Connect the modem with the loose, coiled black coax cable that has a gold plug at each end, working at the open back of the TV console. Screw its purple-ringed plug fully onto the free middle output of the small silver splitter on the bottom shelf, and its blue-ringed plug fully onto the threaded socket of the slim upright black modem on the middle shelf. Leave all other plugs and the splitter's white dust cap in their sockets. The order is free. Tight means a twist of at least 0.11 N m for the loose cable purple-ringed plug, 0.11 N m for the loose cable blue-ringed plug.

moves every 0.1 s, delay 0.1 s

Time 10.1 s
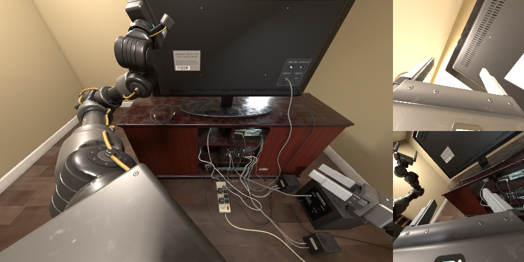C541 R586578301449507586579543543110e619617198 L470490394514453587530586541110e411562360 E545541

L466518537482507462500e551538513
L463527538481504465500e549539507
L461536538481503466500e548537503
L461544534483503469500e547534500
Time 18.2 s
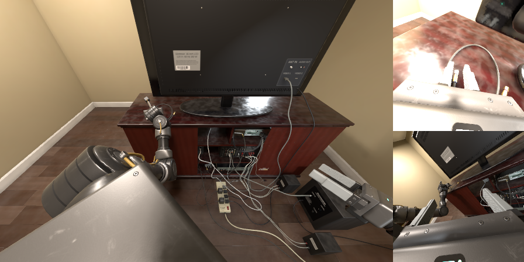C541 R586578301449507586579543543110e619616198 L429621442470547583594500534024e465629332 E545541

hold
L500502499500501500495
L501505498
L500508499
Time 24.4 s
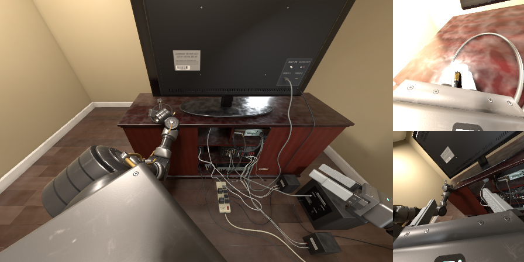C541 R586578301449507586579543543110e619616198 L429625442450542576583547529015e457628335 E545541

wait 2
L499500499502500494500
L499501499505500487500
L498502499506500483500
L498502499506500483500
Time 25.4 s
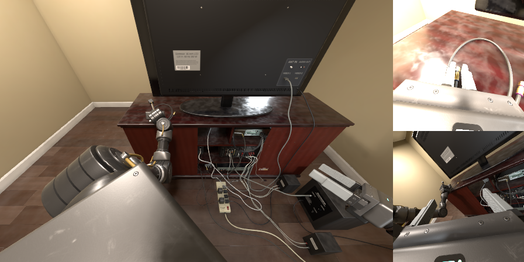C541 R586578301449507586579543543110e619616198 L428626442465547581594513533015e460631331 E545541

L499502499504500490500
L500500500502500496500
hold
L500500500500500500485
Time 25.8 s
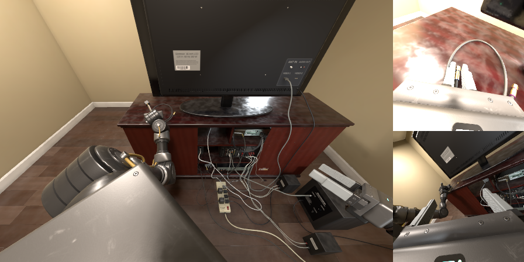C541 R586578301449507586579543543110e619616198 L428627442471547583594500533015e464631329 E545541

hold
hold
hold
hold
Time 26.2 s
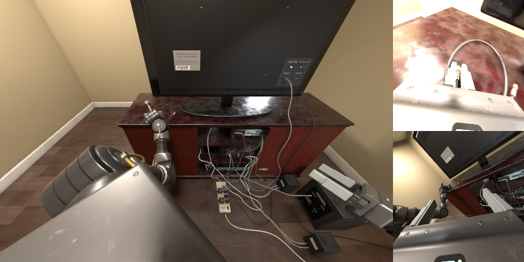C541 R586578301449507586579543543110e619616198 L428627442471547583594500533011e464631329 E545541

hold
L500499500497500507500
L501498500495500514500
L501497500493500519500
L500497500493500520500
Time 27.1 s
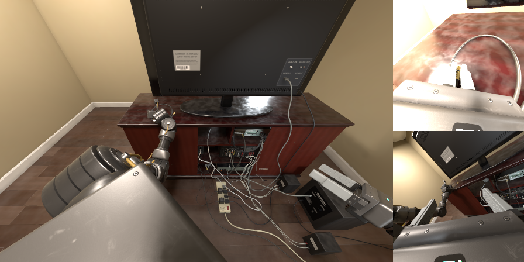C541 R586578301449507586579543543110e619616198 L428626442454543577587539530018e456629333 E545541

hold
hold
hold
L500500500501500498500
L499501501505500487500
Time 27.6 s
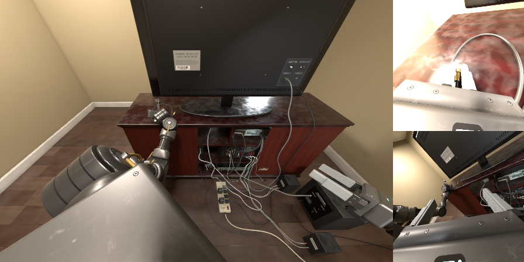C541 R586578301449507586579543543110e619616198 L428626442453543577586541530015e455629333 E545541

L498502501509500475485
L497503501511500470500
L498502501510500472500
L499502500507500481500
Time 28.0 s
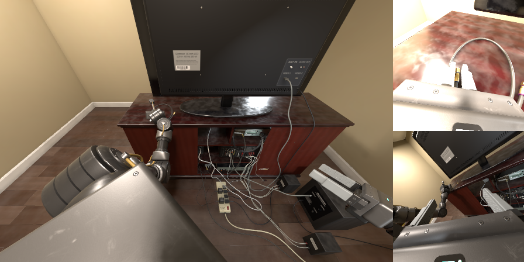C541 R586578301449507586579543543110e619616198 L427627443464547581593514533015e459631331 E545541

hold
hold
L500502500
hold
hold
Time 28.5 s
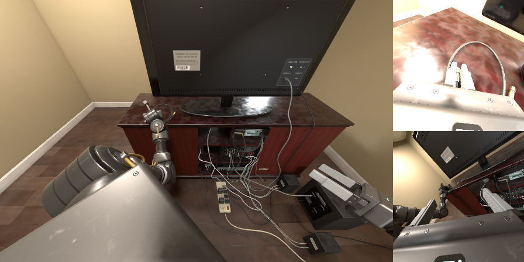C541 R586578301449507586579543543110e618616198 L427627443472546584594496533012e464631330 E545541

L500497500
L500491499
L501482498499500501500
L502477495499500502500
L504474492499500503500
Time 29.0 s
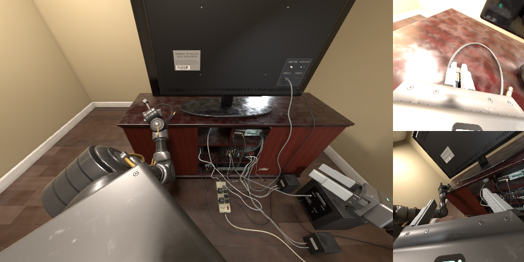C541 R586578301449507586579543543110e619616198 L427624442472547584594497533012e463631331 E545541

L505476491
L504483494
L502493497500500501500
hold
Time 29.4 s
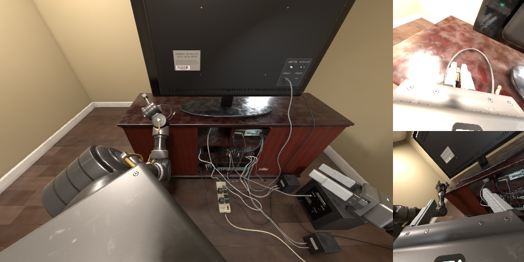C541 R586578301449507586579543543110e619616198 L429615439471547583594499533012e459629333 E545541

hold
hold
L511498496500502504500
L522497491500504508500
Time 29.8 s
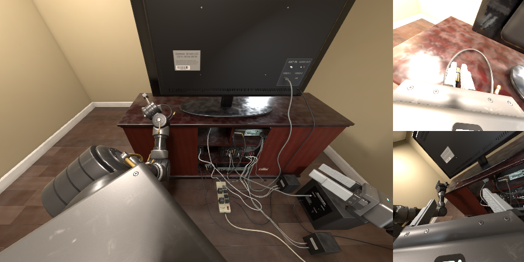C541 R586578301449507586579543543110e619616198 L429614439471547583594500533012e458629333 E545541

L530496487500506513500
L533494485500507517500
L533494486500507518500
L531495486500507519500
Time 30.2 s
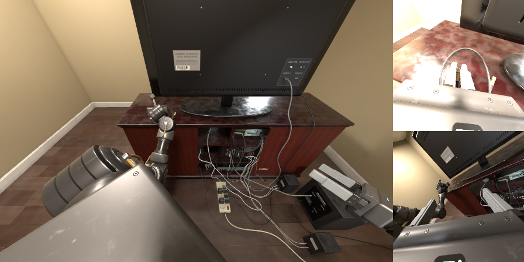C541 R586578301449507586579543543110e619616198 L439613435469542586595515527012e454632329 E545541

L529495488500507519500
L528496488500506519500
L528496488500506519500e519506492
L527497488500505520500e527508487
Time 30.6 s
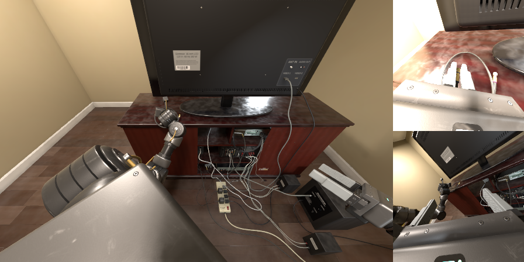C541 R586578301449507586579543543110e619616198 L451611430468533589590539518012e454633327 E545541

L526497489500505520500e530509484
L526497489500505520500e528508483
L525498489500504519500e520506485
L525499489500504520500e512505487
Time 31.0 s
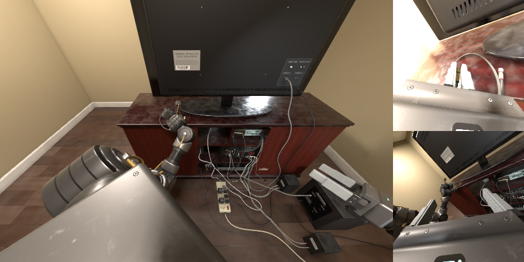C541 R586578301449507586579543543110e619616198 L461610425467525591578561512012e465636322 E545541

L524500490500503520500e508504488
L523502490499503520500e513505485
L523502490499503520500e517505482
L523503489499502520500e514505483
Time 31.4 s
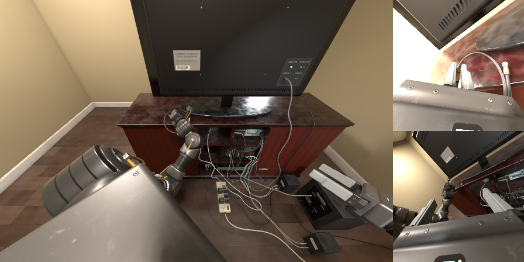C541 R586578301449507586579543543110e619616198 L470610421465516592559580509012e470638317 E545541

L523503489500502520500e509504487
L523504490500501520500
L522505490500501520500
L522506490499500521500
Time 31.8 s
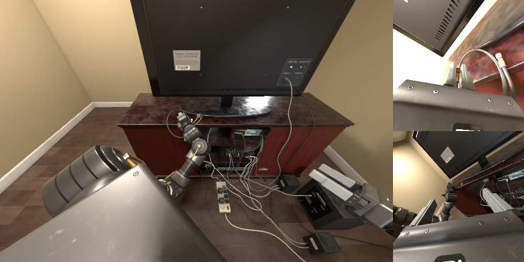C541 R586578301449507586579543543110e619616198 L479611417465507593536593507012e474639311 E545541

L522506490499500521500
L522506490499500521500e510502488
L522508490499499520500e514502484
L521508490500499520500e513501486
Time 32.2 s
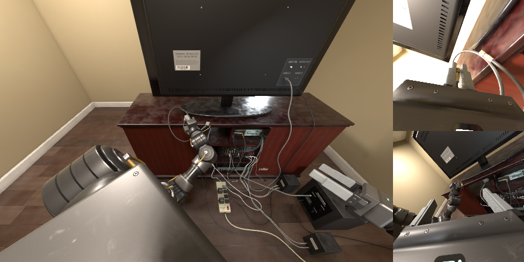C541 R586578301449507586579543543110e619616198 L488613413464498593508599506012e476640307 E545541

L521509491500498520500e509500491
L521510491499498520500
L521511491499497520500e512500491
L520511491499497519500e515499488
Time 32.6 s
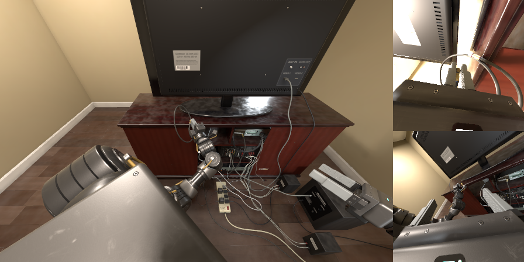C541 R586578301449507586579543543110e618616198 L496617409464488592481598505012e481641303 E545541

L517510492499497516500e513499490
L513507494499498512500
L507504497
hold
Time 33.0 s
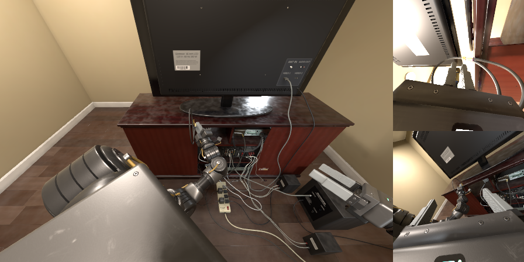C541 R586578301449507586579543543110e618616198 L503621406464481591460592503012e485640299 E545541

L500500500500500500500
hold
hold
hold
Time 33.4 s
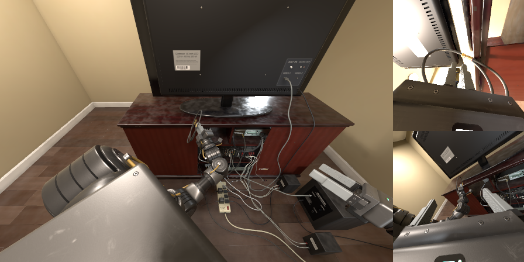C541 R586578301449507586579543543110e619616198 L503621406464480591458591503012e486640299 E545541

hold
hold
hold
hold
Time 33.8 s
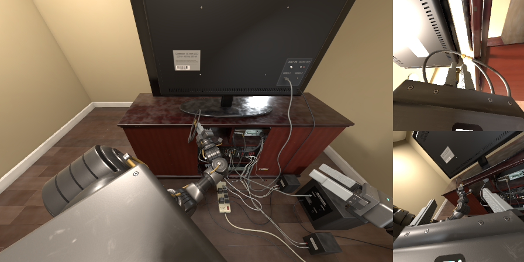C541 R586578301449507586579543543110e619616198 L503621406464480591458591503012e486640299 E545541

L496502491500497500500
L491503482500495500500e507501483
L486504472500492500500e510502472
L481503467500489500500
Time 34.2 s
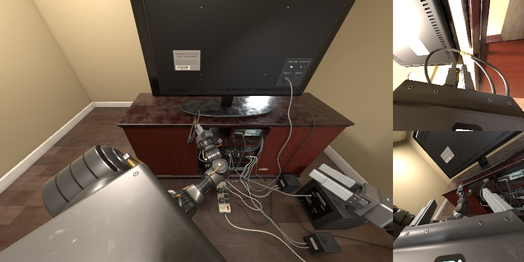C541 R586578301449507586579543543110e619616198 L502622403461481590458591501012e487640297 E545541

L475504466500488500500
L470503470500487500500e497503485
L466502473501487500500e493503490
L466501476500488500500
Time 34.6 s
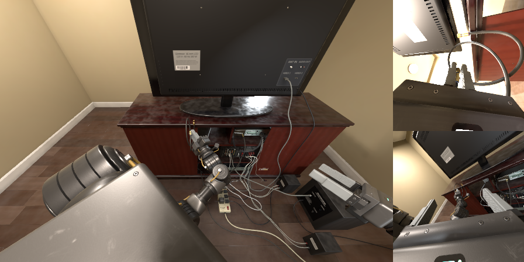C541 R586578301449507586579543543110e618616198 L493623390448481583458591495012e488641287 E545541

L470501479500490500500
L478501484500492500500
L488500491
hold
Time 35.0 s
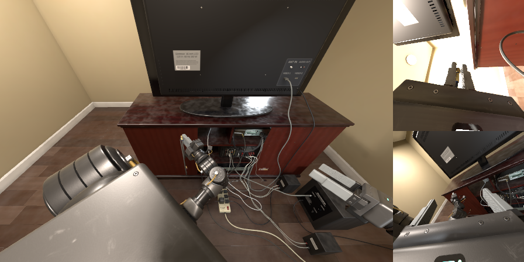C541 R586578301449507586579543543110e619616198 L481624382438480576459591490012e485642284 E545541

L499500500500499500500
hold
hold
hold
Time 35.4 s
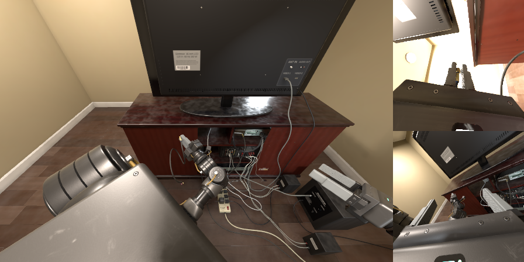C541 R586578301449507586579543543110e619616198 L480624381436480574459591489012e486642284 E545541

hold
hold
hold
hold
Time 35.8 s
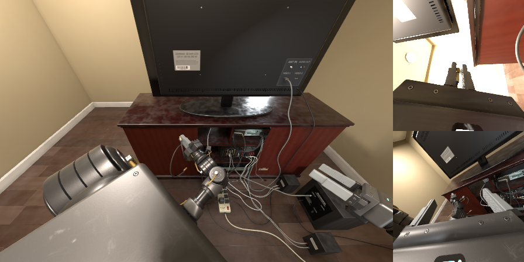C541 R586578301449507586579543543110e619616198 L480624381436480574459591489012e486642284 E545541

hold
hold
hold
hold
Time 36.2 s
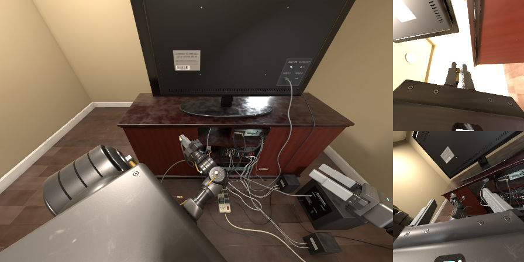C541 R586578301449507586579543543110e619616198 L480624381436480574459591489012e486642284 E545541

hold
hold
hold
hold
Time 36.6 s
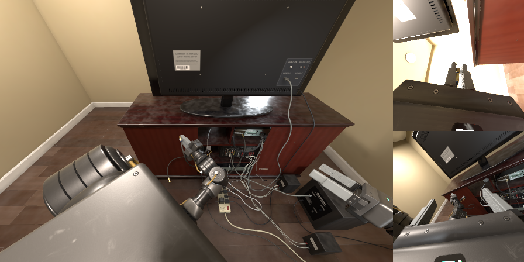C541 R586578301449507586579543543110e619616198 L480624381436480574459591489012e486642284 E545541

R500501500 L500501500
R500503500e500504500 L500503500e499504500
R500508500e500508500 L500507500e499509500
R500512500e501513500 L500512500e499513500
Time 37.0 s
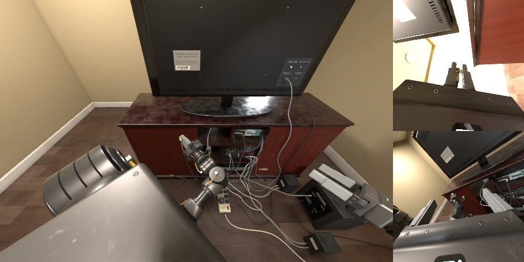C541 R586579301449507586579543543110e618617198 L480624381436480574459591489012e486643284 E545541

R500516500e500516500 L500516500e500517500
R500519500e500520500 L500519500e500520500
R500523500e499523500 L500523500e500523499
R500526500e499525499 L500526500e500523499
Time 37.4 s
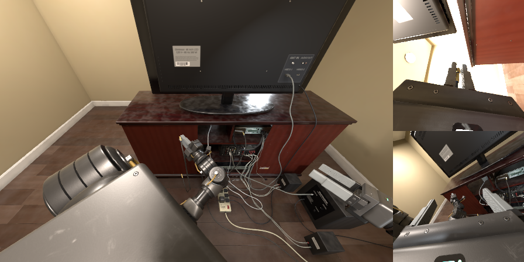C541 R588585302448507585579543544110e621623200 L481630381435480574460591489012e488649284 E545541

R500529500e498526497 L500529500e500524499
R500527500e498526498 L500527500e500524499
R500524500e499524499 L500525500e500524500
R500522500e500523500 L500522500e499523500
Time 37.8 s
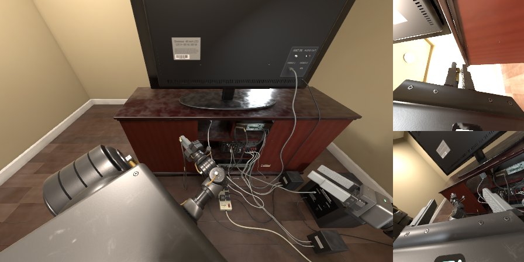C541 R587581302449507586579544543110e619619198 L482627382436480574459591489012e487644284 E545541

R500522500e500523500 L500522500e499523500
R500523499e500523500 L500523500e500523500
R500522500e500523500 L500522500e500523500
R499523500e500523500 L500523500e500523500
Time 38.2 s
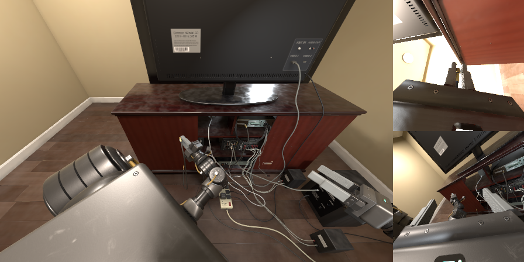C541 R587583303448507585578543545110e620620200 L479629381435480573460591488012e487646284 E545541

R500522500e500522500 L500522500e499523500
R500522500e500522500 L500522500e499523500
R500523500e500523500 L500523500e500523499
R500523500e500523500 L500522500e500523499
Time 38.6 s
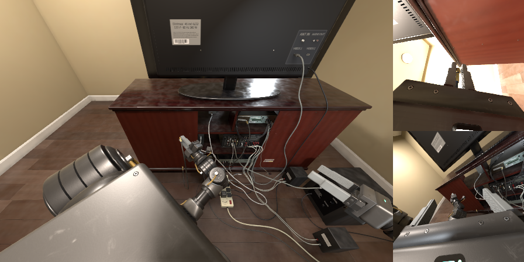C542 R584585301449507586579543544110e616622198 L478630381436480574459591489012e484647284 E545541

R500522500e500523500 L500522500e500523499
R500523500e500523500 L500523500e499523500
R500523500e500523500 L500523500e499523500
R500523500e500523500 L500522500e499523500
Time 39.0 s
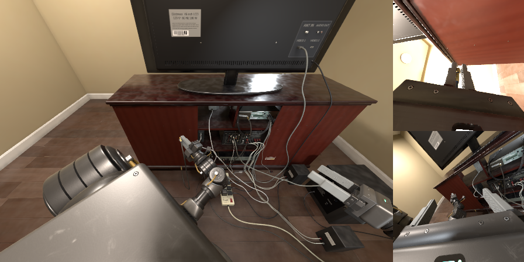C541 R589585303449507585579543544110e621622200 L482631383435480574460591489012e489648285 E545541

R500521500e501522500 L500521500e500523500
R499522500e500523500 L500523500e500523499
R500522500e500522500 L500522500e500523500
R500523500e500523500 L500523500e499523500
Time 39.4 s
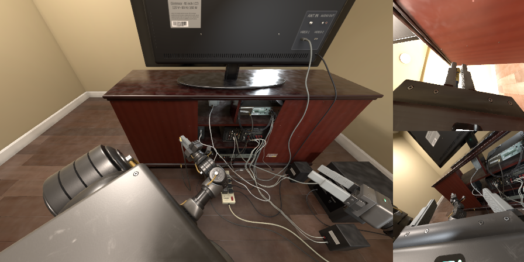C541 R584584303448507585578543545110e618621200 L477629382435480573460591488012e484646284 E545541

R500523499e500523500 L500523500e499523500
R500524500e500523500 L500524500e499523499
R500523500e500523500 L500523500e500523499
R500522500e500523500 L500522500e500524499
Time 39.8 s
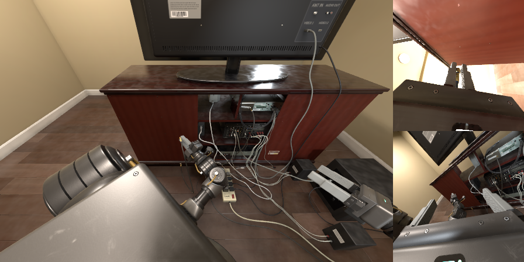C542 R583586301449507586579543543110e615623197 L477631381436480574459591489012e483648283 E545541

R500522500e500523500 L500522500e499524500
R500523500e500523500 L500523500e499524500
R500524500e500523500 L500524500e499524500
R500523500e500523500 L500523500e500523499
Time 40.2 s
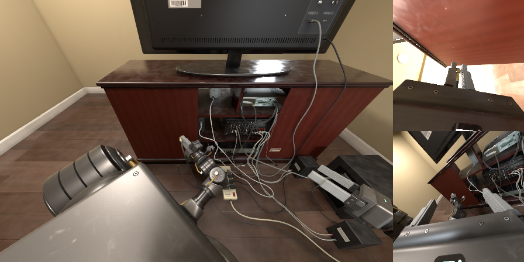C542 R585584300449507586579543544110e618621196 L479629379436480574460591489012e485647282 E545541

R500523500e500523500 L499523500e500523499
R500522500e500523500 L500522500e499523500
R500519500e501521501 L500519500e499523500
R499515500e503518503 L500515500e499522501
